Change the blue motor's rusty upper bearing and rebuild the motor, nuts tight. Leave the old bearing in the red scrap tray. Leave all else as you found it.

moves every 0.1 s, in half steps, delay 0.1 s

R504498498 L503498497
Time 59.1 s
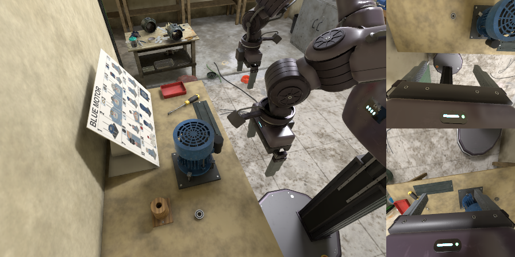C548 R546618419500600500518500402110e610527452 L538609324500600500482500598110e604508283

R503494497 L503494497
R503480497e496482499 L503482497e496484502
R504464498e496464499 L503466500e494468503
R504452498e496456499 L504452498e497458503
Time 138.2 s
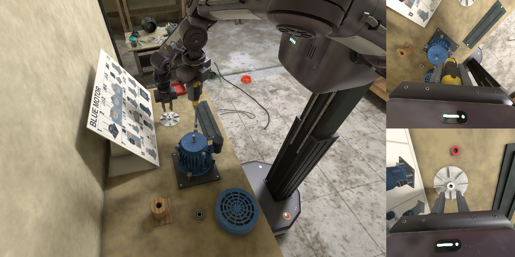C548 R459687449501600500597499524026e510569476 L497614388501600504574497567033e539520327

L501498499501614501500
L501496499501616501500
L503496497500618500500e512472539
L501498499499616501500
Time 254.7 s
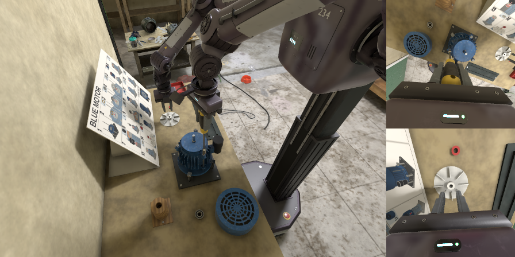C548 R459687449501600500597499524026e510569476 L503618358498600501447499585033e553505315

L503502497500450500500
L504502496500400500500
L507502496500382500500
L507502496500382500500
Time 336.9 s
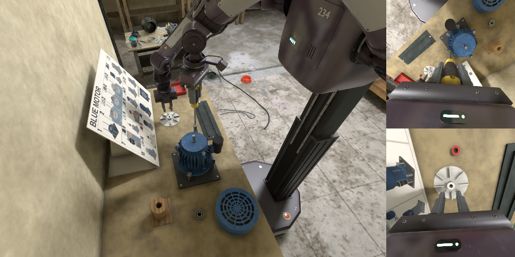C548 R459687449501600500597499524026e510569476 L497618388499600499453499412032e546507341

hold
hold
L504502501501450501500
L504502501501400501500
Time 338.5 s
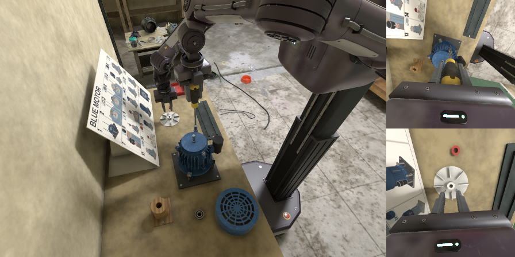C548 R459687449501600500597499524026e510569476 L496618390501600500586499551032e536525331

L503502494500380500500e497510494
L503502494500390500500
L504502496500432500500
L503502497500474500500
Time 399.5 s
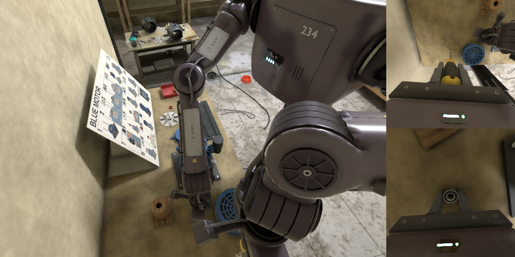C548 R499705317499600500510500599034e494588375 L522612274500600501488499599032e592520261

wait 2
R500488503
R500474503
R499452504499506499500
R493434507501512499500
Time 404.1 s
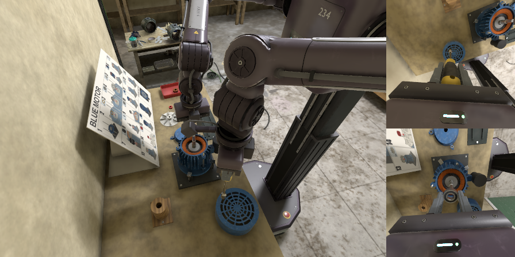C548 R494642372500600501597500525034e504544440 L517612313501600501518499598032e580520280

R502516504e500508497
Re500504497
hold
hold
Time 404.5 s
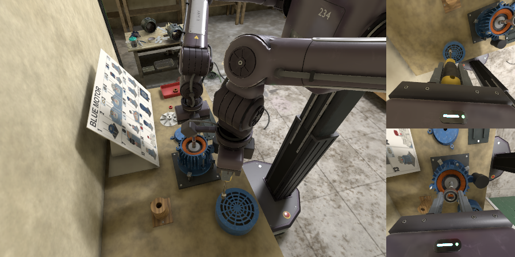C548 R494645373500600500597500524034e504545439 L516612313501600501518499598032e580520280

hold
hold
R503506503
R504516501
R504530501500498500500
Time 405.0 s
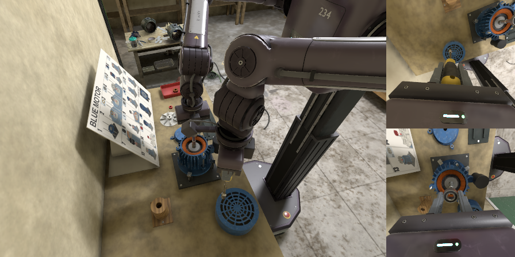C548 R495646373500600500597500524034e504545439 L517612313501600501518499598032e580520280

R503538503
R503534503
R500524503
R502518504
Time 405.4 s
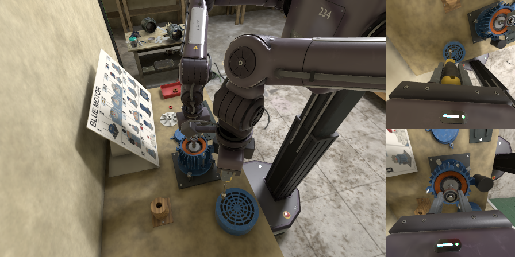C548 R495653372500600501597500525034e504550438 L516612313501600501518499598032e580520280

R503512503
hold
hold
hold
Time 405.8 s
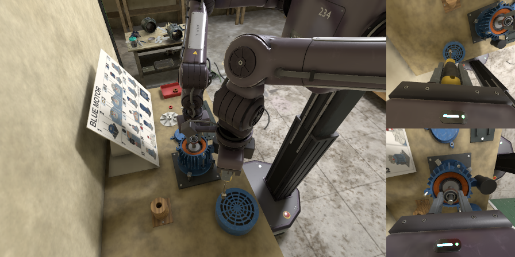C548 R495656373500600501597500525034e504552437 L517612313501600501518499598032e580520280

R502508504
R502518504
R503522503
R501520501
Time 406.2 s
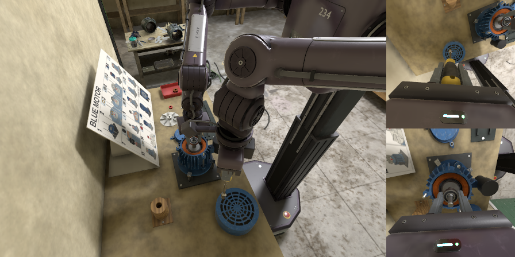C548 R495659373500600501597500525034e504553437 L517612313501600501518499598032e580520280

R501516501
R503512503
hold
hold
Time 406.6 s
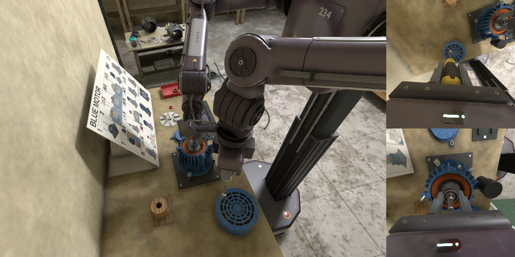C548 R495662372500600501597500525034e505555436 L517612313501600501518499598032e580520280

hold
R500498503
hold
hold
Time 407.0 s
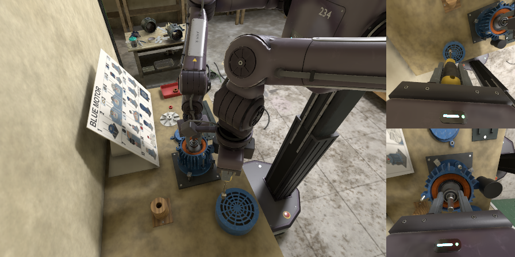C548 R495662372500600501597500525034e505555436 L517612313501600501518499598032e579520280

hold
R503500503499500501518
hold
R501500501500500500500
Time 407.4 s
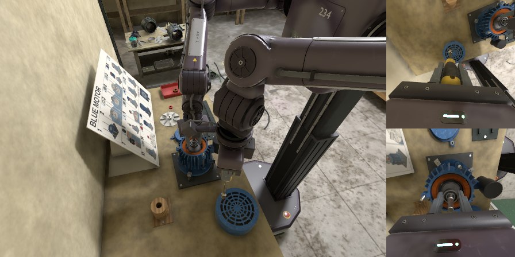C548 R495662372499600500597501525034e505555436 L517612313501600501518499598032e580520280

hold
hold
hold
R502496504
R502490504
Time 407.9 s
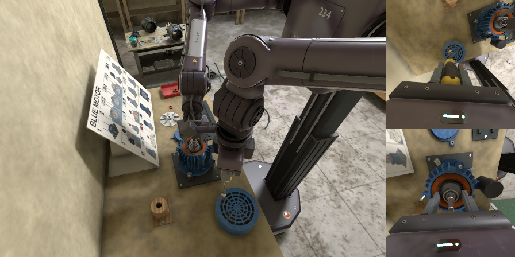C548 R495662372500600501597500525052e505555436 L516612313501600501518499598032e580520280

R503482506
R504458504
R503434503499500499540
R499428510500496500540
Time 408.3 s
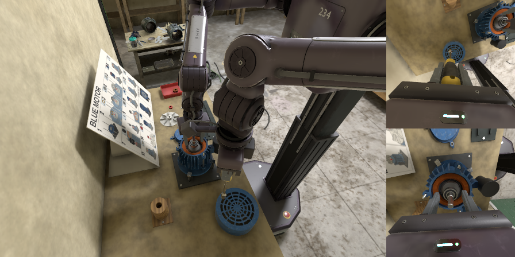C548 R495658373499600500597500525052e504553438 L516612313501600501518499598032e580520280

R496440524501490499540
R490470546501480499540
R482500568500468500540e497482550
R477522588500458500540e499488559
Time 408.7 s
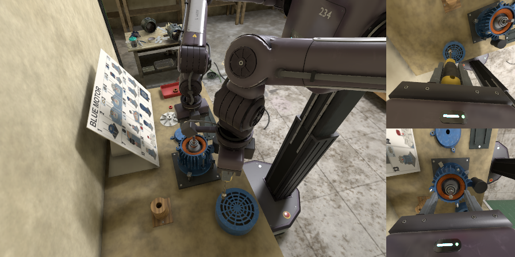C548 R494646377500600501595500533069e504546444 L517612313501600501518499598032e580520280

R474532600500452500527e501496569
R476546598500452500500e503504561
R479562593500456500500e503514549
R481576578500462500500e501534540
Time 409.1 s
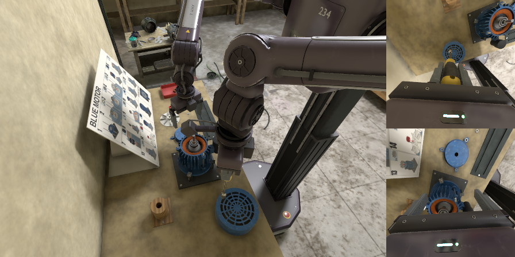C548 R489651395500600500581500559110e504544458 L516612313501600501518499598032e580520280

R483586567499468501500e502554532
R486598556500472500500e505578524
R487600546500478500500e509588520
R492592534500484503500e507574501
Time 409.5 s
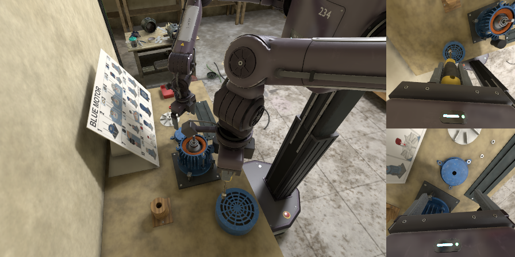C548 R484669411500600500561500579110e505555466 L517612313501600501518499598032e580521280

R496582524500490503500e508562491
R500560511499494501500e508552491
R502536507e507534496
R502516504500498500500e504518496
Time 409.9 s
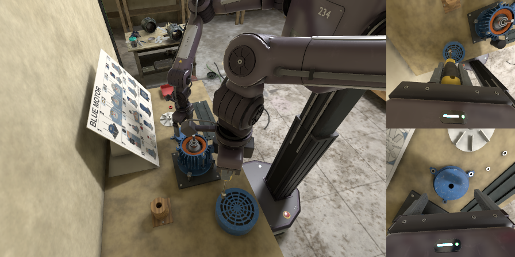C548 R482690418500600500552500585110e507569467 L516612313501600501518499598032e580520280

hold
hold
hold
hold
R501508501
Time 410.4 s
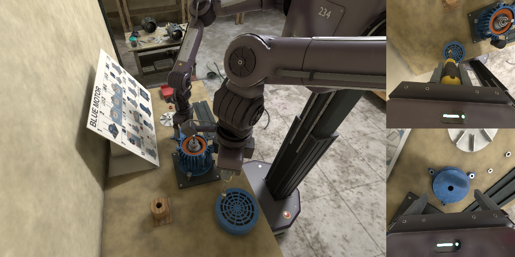C548 R482692418500600500551500586110e507571467 L516612313501600501518499598032e580520280

R504518501
R506530500
R503536500
R504532501500502500500
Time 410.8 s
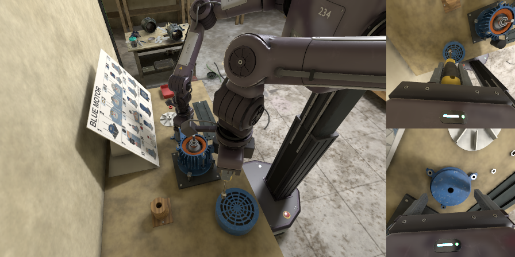C548 R483697418500600500551500586110e508574465 L516612313501600501518499598032e580520280

R501522501
R501510501
hold
hold
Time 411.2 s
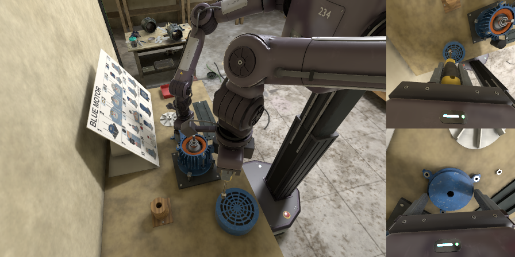C548 R483702418500600500552500585110e508578463 L516612313501600501518499598032e580520280

R503498503499500501460
R501498501499500501460
R501498501500500500460
hold
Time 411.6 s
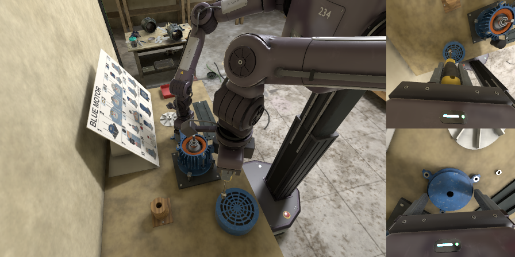C548 R483702418500600500552500585110e509577464 L516612313501600501518499598032e580520280

hold
R501500501500500500460
R501500501500500500490
R501500501500500500490
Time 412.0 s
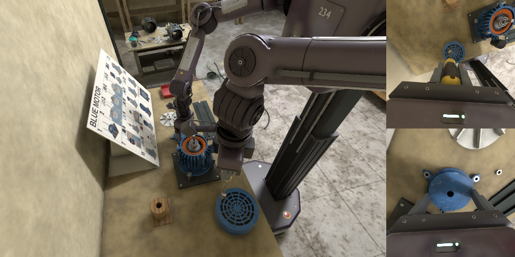C548 R483702418500600500552500585096e508577463 L516612313501600501518499598032e580520280

R501500501500500500490
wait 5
R503494503
R503486503
R500470500
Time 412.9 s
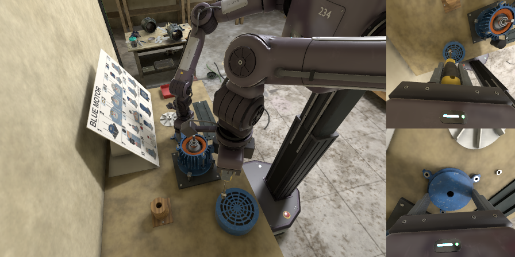C548 R483702418500600500552500586096e508577463 L516612313501600501518499598032e580520280

R501456499
R503440497
R504430496
R503426494e492456512
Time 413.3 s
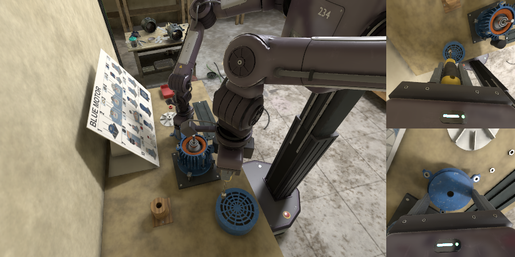C548 R483693418500600500552500585096e508572467 L516612313501600501518499598032e580520280

R505424494
R504424493
R505424491
R504424490
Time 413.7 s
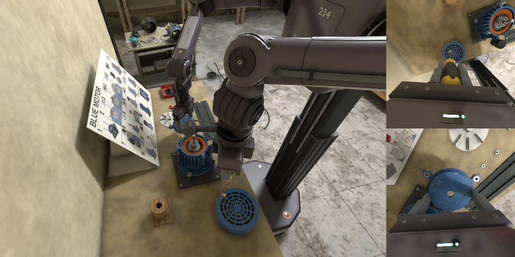C548 R483677416500600500552500585096e507563472 L516612313501600501518499598032e580520280

R505424489
R507424487
R508426483e496460496
R511434471
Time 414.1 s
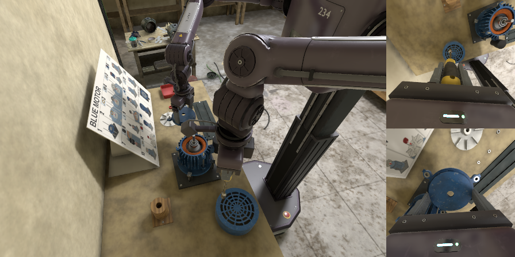C548 R484661414500600500552500585096e507555475 L516612313501600501518499598032e580520280

R514442459
R518456446
R519466436
R521474432
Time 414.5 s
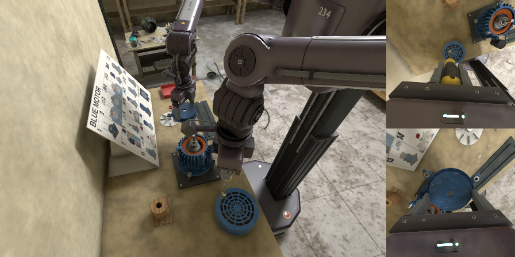C548 R487649405500600500552500585096e505549470 L516612313501600501518499598032e580520280

R524478431
R524480431e494482428
R522480433e498472424
R519480436
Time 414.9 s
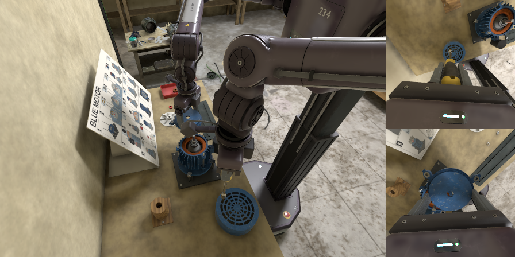C548 R490645391500600500552500585096e503547457 L516612313501600501518499598032e580520280

R521482440
R517492450
R513500463
R509504479
